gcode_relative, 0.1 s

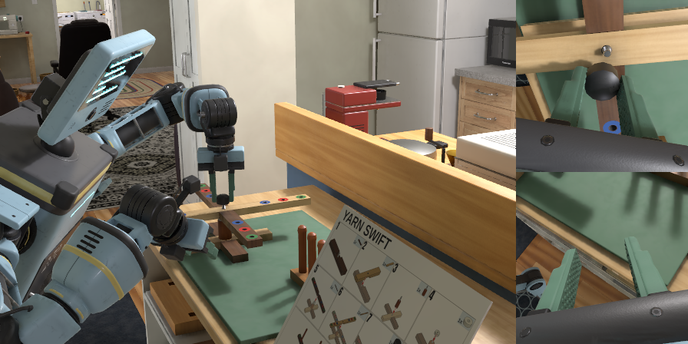R 460 -201 176, 26 72 -65, 94 -35 0, 44. L 456 208 148, 0 0 -100, 100 9 0, 31. Base. Camera 664 -1414 682, -7 96 -28, 100 6 -3

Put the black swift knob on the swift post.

T2 G91 G1 X-0.6 Y1.9 Z-0.3 A0.0 B0.0 C0.0 S0.0
